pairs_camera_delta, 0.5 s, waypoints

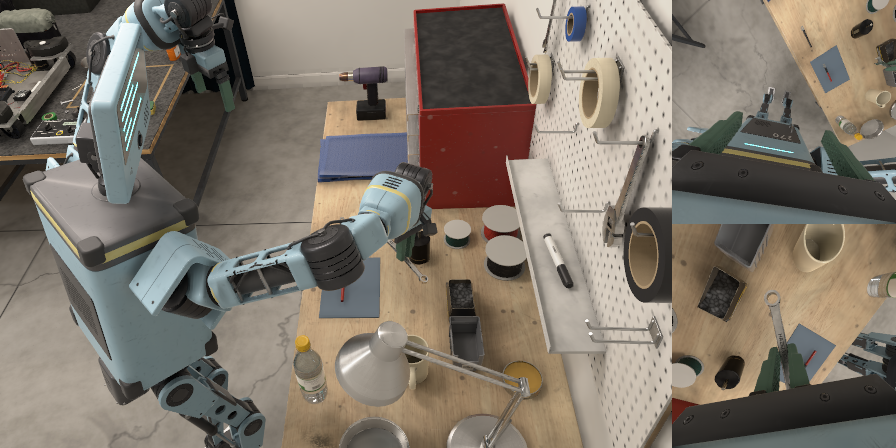R 163 70 1400, -1 79 61, -76 39 -52, 12. L -271 -286 1306, 10 71 70, 66 48 -58, 110. Camera 1249, -10 -71 -70

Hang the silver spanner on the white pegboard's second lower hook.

R: position x=+9 y=-69 z=-55 rotation rx=+6.0 ry=-20.6 rz=-27.4 grip=-12 | L: position x=+0 y=+0 z=+0
